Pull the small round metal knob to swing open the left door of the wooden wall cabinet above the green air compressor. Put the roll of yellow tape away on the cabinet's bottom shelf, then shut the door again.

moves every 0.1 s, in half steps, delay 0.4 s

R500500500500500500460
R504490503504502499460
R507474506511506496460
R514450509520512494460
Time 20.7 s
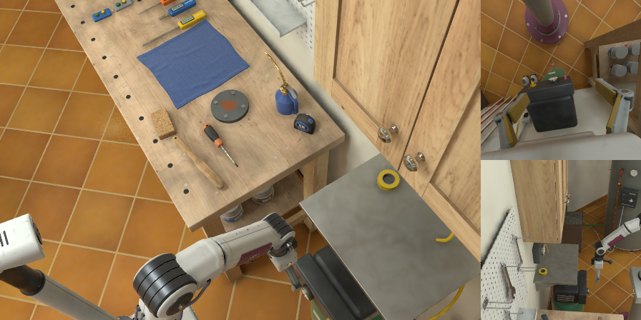C560 R491852361500600500449500586144

R520430512527518489460
R525416515533524488460
R527408516537526487500
R530404514540528486500
R530402512540528486500
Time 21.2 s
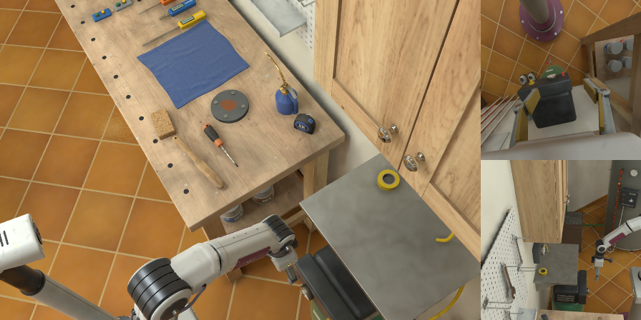C560 R493846362503600509454494588089

R532402513540528486500
R532404515538526485500
R530404514540526486500
R530402514540526486500
R530402512540528486500
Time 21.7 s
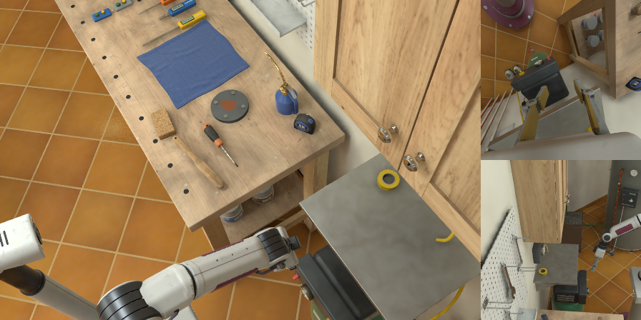C560 R499826365517593533470473591062

R530400512540528486500
R530398514540528484500
R530398514540526484500
R530396512540526484500
R531396510540526486500
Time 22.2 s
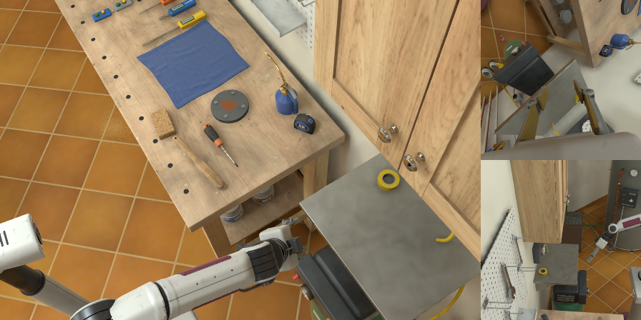C560 R505806368534578552483450585062

R529392510540526486500
R529390510540528486500
R527386510540528486500
R529386508540528486500
R527382506540528486500
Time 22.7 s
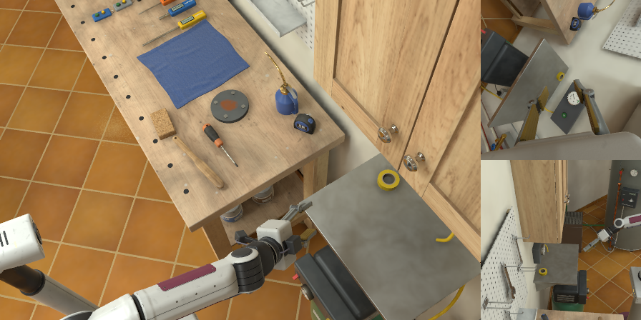C560 R512784370553557563492429570062

R528380504540528486500
R526376501541528488500
R527374499541528490500
R527376499538528492500
R523382499534526493500
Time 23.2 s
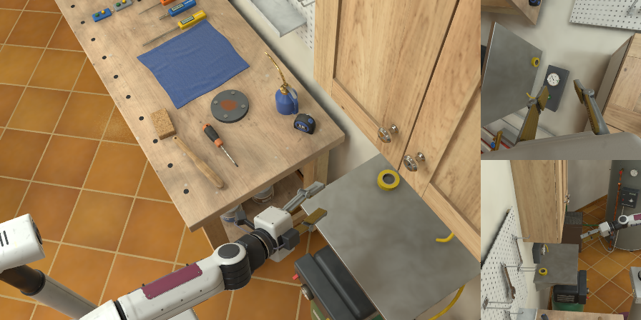C560 R518760372570532563496413549062

R519390498530526494500
R517382497529526496500
R517372497531528498500
R517368497531528498500
R515376495529526500500
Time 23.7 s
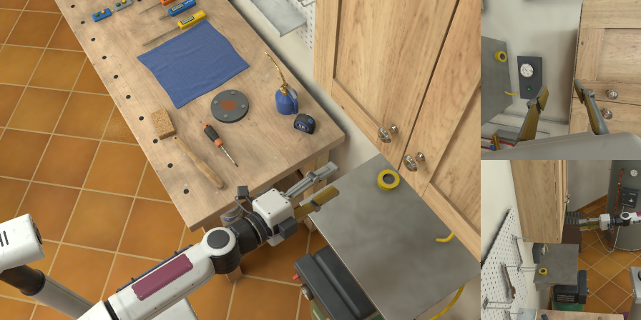C560 R523736371583512554498403525062

R511398494525522499500
R507420495518516500500
R505450497512510500500
R502474498
hold
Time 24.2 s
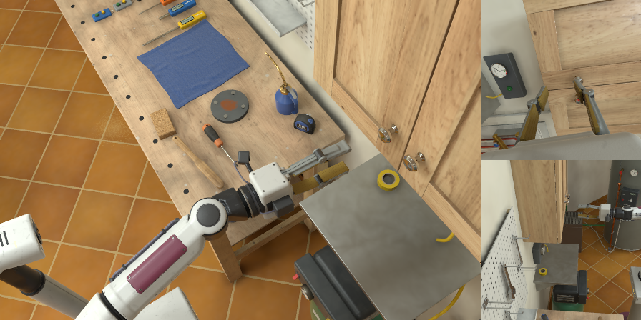C560 R526712371592502539500400505062

hold
R500498500500500498500
hold
hold
hold
